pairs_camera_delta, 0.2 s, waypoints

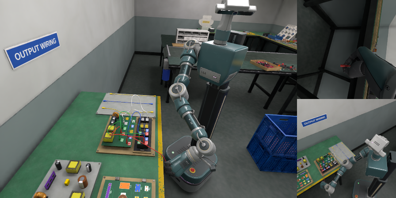R 91 340 769, -56 35 75, -58 49 -65, 0, tips 15 42 123, 17 50 123, 6 43 72, -10 40 63, -21 39 57. Base. Camera 1425, 5 -84 -54

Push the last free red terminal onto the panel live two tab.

position x=+0 y=+0 z=+0 thumb thumb_x=+0 thumb_y=-2 thumb_z=+0 index index_x=-1 index_y=+2 index_z=+1 middle middle_x=+0 middle_y=+0 middle_z=-3 ring ring_x=+0 ring_y=+0 ring_z=-2 little little_x=+1 little_y=+1 little_z=-2 | base forward=+0 left=+0 turn_left=+0.0
